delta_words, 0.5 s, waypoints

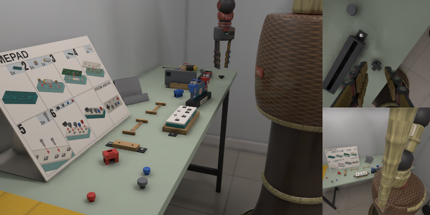R 304 309 1452, 0 100 -1, 97 0 26, 36. Base. Camera 382, 0 35 94, 100 0 0

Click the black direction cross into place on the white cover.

R right 1 down 45 near 6 ccw 1 B500500500
